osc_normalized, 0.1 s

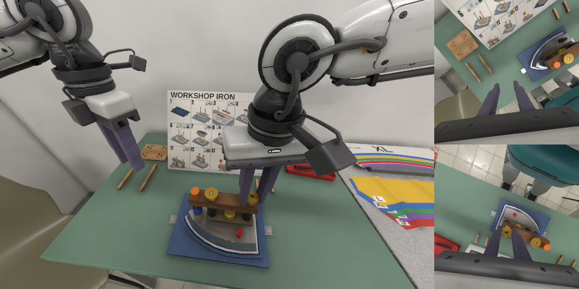R 333 -43 163, 0 0 -100, -24 97 0, 27. L 370 241 198, 0 1 -100, -41 -91 0, 40. Base. Camera 155 10 444, 77 9 -63, 12 -99 0

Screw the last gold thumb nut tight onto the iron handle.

[0.000, 0.000, 0.000, 0.000, 0.000, -0.313, 1.00, 0.000, 0.000, 0.000, 0.000, 0.000, 0.000, 0.38, 0.000, 0.000, 0.000]
